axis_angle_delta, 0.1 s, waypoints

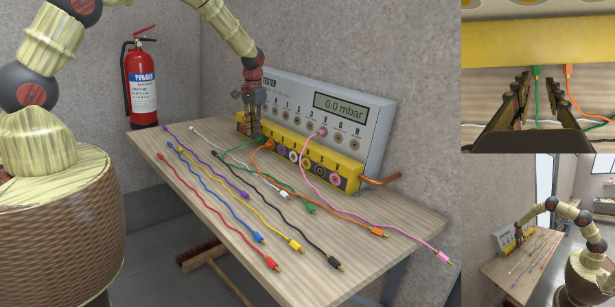R 746 -117 77, 11 -3 -99, -25 -97 0, 27. Base. Camera -184 -795 527, 69 58 -43, 66 -75 4

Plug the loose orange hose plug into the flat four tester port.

position: -2.2 -2.0 4.0; rotation: -0.01 0.00 -1.00 6.0; gripper: 3.0
base: 0.0 0.0 0.0
